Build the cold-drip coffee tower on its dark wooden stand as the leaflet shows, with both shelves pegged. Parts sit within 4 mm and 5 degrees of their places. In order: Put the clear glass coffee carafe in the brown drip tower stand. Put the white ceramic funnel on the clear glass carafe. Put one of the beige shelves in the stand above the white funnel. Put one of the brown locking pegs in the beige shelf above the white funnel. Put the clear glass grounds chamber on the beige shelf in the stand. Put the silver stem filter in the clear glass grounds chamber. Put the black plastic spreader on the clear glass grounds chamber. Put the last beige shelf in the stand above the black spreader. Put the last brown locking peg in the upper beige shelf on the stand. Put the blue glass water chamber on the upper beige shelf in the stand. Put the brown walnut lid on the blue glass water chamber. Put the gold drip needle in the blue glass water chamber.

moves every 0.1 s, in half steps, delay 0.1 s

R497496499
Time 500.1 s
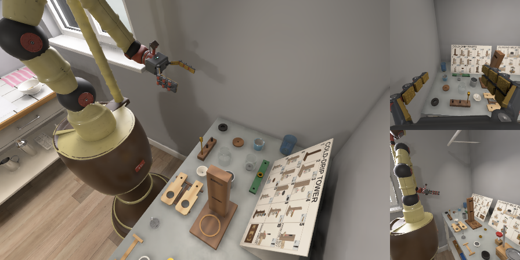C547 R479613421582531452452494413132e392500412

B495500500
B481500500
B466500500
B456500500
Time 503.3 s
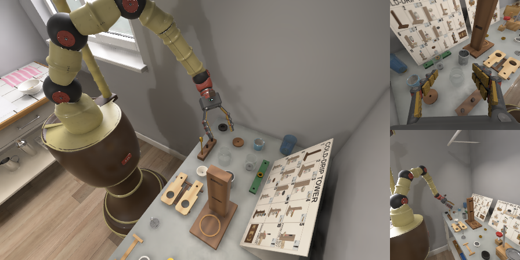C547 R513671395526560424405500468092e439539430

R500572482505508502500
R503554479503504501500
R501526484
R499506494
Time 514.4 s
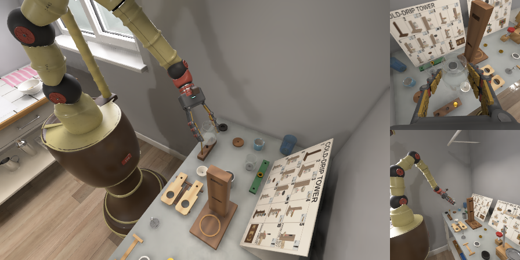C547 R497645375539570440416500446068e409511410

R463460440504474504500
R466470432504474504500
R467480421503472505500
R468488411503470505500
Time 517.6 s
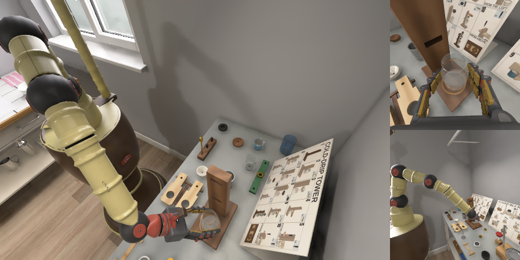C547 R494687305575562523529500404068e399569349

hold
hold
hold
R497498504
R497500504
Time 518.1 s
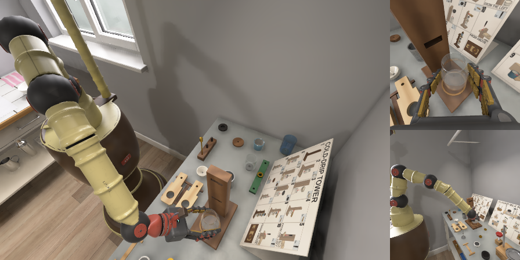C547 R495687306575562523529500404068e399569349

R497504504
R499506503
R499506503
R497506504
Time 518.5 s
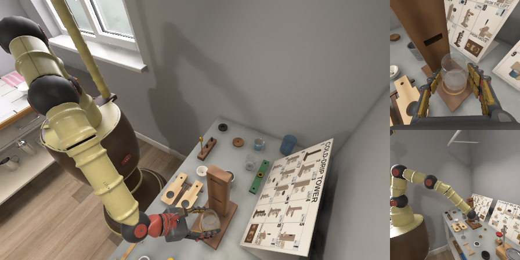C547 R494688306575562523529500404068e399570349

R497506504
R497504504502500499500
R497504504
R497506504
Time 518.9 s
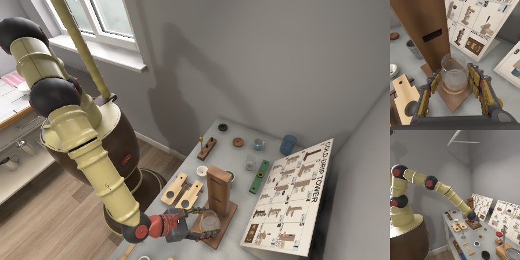C547 R494690306575562523529501404068e399571348

R498506505
R499506503
R499506503
R498506501
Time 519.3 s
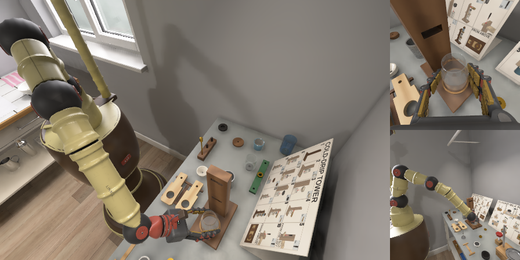C547 R494692307575561524529501404068e400573348

R499504503
hold
hold
hold
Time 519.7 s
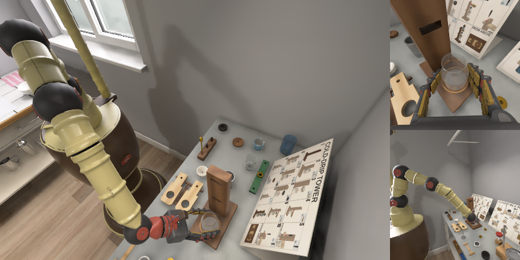C547 R494694307575561524529501404068e400574348

R498496501501500502514
hold
R499496503
hold
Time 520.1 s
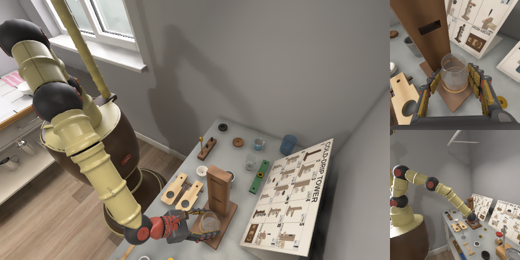C547 R494694306575562524529502404071e400574347

hold
hold
R490490498
R472472494
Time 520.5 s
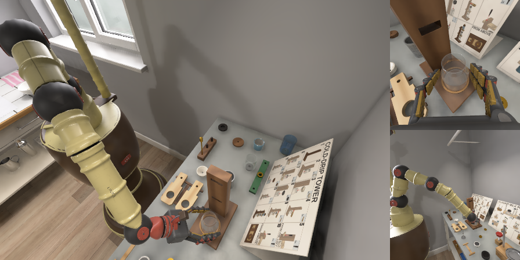C547 R494694307575562524529502404082e400574347

R457454490499500498496
R453442490499498498500
R456434497498492501500
R464422509499486503500
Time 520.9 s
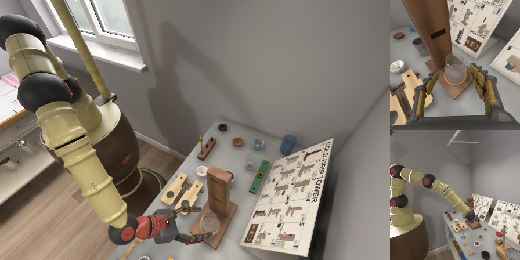C547 R487686305575561524529501404082e395567349

R471414519500482504500
R475414526500480504500
R475420535499480503500
R480434548499480503500
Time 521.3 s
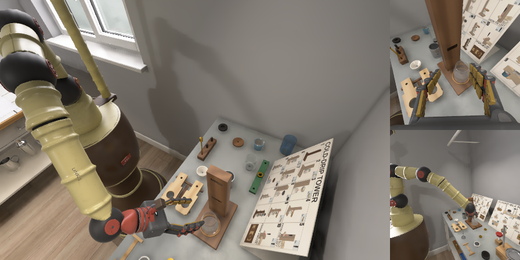C547 R479668308570563532541501409078e390555352

R484446562499478503500
R489460580500476504500
R491472594498476505500
R494486608497476504500
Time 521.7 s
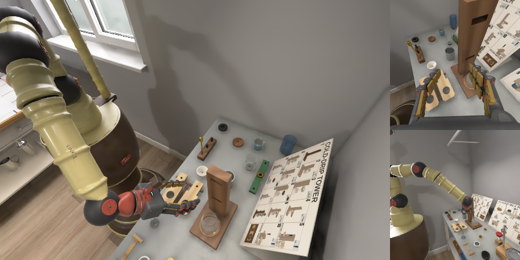C547 R476658322564565541554501416078e388546359

R497498614499476503500
R500510607499474503500
R506524591499476503500
R510536573499478503500
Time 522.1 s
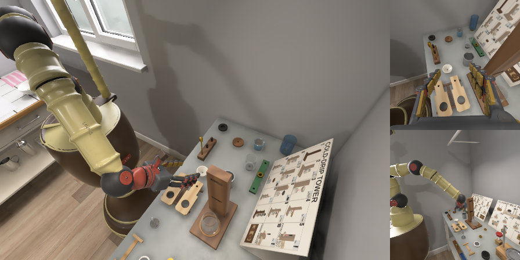C547 R476659344554568550567500426078e388542368

R515548555499480503500
R520562539499480503500
R523574529499482503500
R526580525498484501500
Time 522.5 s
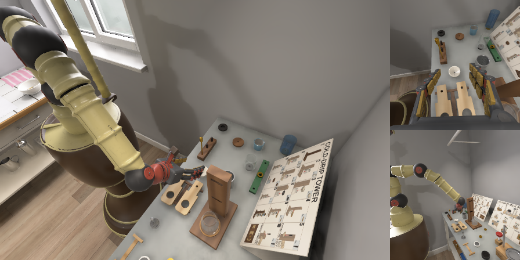C547 R480671355545569557578501437078e395547368

R523578524497488499500
R518566522497494499500
R512544519
R503518510
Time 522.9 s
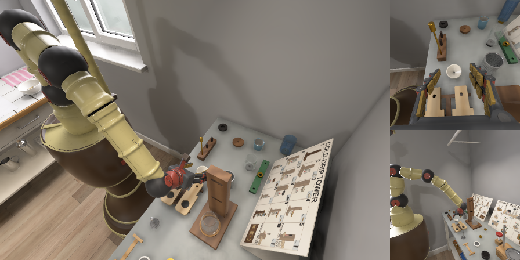C547 R485687360539570560583502444078e405558363

hold
Re509500491
hold
hold
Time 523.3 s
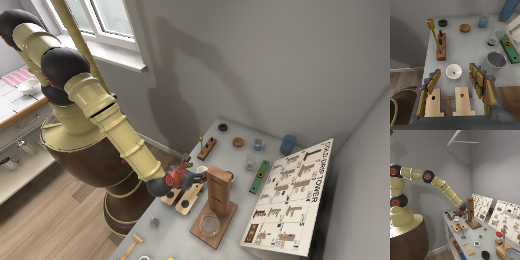C547 R485689361540570559582501443078e406559363

R501514511502500499500
R504532521
R506544526
R511544521500500500489
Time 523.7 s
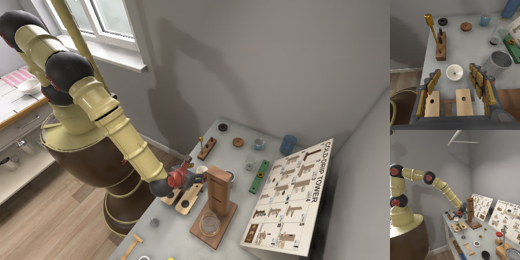C547 R486694363540570560582501443078e408562363

R508534516
R505520511
R501506506
hold
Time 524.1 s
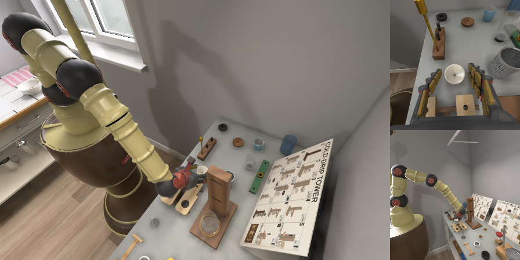C547 R488701367540570560582502443068e411567363

R497496499
R497498499500500500480
hold
hold
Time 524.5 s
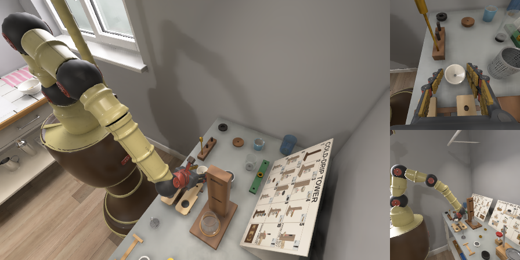C547 R488701367540570560582502443060e411567363

hold
hold
hold
R497496499500500500492
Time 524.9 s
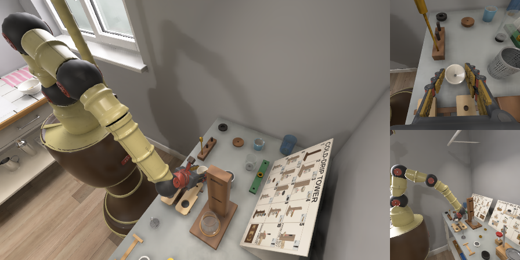C547 R488701367540570560582501443053e411567363

hold
hold
hold
R498496501
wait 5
R496496497
hold
hold
hold
